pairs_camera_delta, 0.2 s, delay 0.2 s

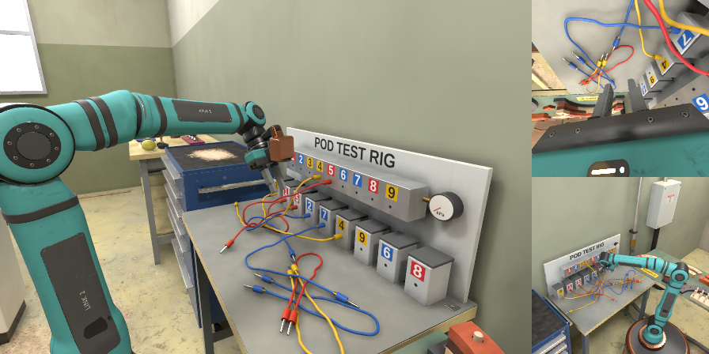R 35 31 862, 39 91 -11, 70 -23 67, 27. Camera 479, -2 -96 -28

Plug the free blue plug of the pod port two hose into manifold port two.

position x=-50 y=+31 z=+16 rotation rx=+2.2 ry=+18.8 rz=+7.4
